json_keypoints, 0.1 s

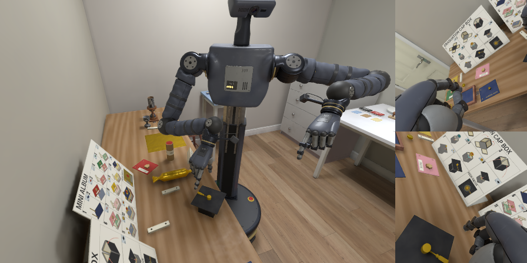R 443 -104 151, 0 0 -100, 93 -37 0, 68, tips 15 -9 124, 15 104 124, 7 44 74, -10 40 66, -21 39 59. L 454 260 333, 24 4 -97, -75 64 -16, 0, tips 33 -78 95, 29 -110 121, 5 -40 64, -9 -38 59, -21 -38 54. Base. Camera 1036 -13 711, -85 -17 -49, -19 98 0
{"right": {"points": [442.7, -104.2, 271.2, 401.9, -87.5, 151.3, 483.6, -119.8, 151.2], "thumb": [15.4, -8.7, 123.7], "index": [15.3, 104.4, 124.1], "middle": [6.6, 43.9, 74.2], "ring": [-9.6, 40.1, 65.6], "little": [-21.5, 39.3, 59.1]}, "left": {"points": [425.4, 254.6, 449.1, 446.3, 266.0, 331.1, 461.3, 253.2, 334.2], "thumb": [32.8, -77.7, 94.7], "index": [28.5, -109.6, 121.0], "middle": [5.4, -40.5, 64.4], "ring": [-9.4, -37.6, 59.0], "little": [-21.4, -37.8, 54.2]}, "base": [0.0, 0.0, 0.000]}

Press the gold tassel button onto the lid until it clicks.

{"right": {"points": [425.3, -124.9, 288.1, 382.3, -107.6, 168.2, 467.9, -141.5, 168.0], "thumb": [15.7, -12.0, 122.7], "index": [15.7, 105.1, 123.8], "middle": [6.6, 43.9, 74.3], "ring": [-9.6, 40.1, 65.7], "little": [-21.3, 39.3, 59.2]}, "left": {"points": [425.1, 254.3, 449.4, 446.0, 265.7, 331.4, 461.0, 252.9, 334.5], "index": [28.4, -110.2, 120.9], "middle": [5.4, -40.4, 64.4], "ring": [-9.4, -37.5, 58.9], "little": [-22.0, -38.0, 54.0]}}
